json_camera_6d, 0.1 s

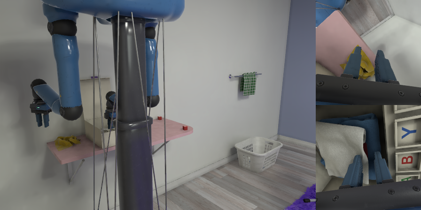R -319 158 1532, -7 95 31, 60 29 -74, 26. L -648 110 1268, -3 96 27, -99 -7 13, 30. Base. Camera 556, -1 -98 -21
{"right": {"position": [-0.319, 0.158, 1.532], "rotation": [0.795, -0.135, 0.592, 0.603, 0.294, -0.742], "gripper": 0.026}, "left": {"position": [-0.648, 0.110, 1.268], "rotation": [-0.141, 0.265, -0.954, -0.989, -0.071, 0.127], "gripper": 0.030}, "base": [0.000, 0.000, 0.000]}

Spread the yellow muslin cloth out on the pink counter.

{"right": {"position": [-0.318, 0.145, 1.528], "rotation": [0.800, -0.133, 0.585, 0.596, 0.295, -0.747], "gripper": 0.026}, "left": {"position": [-0.648, 0.110, 1.268], "rotation": [-0.141, 0.265, -0.954, -0.989, -0.071, 0.127], "gripper": 0.030}, "base": [0.000, 0.000, 0.000]}
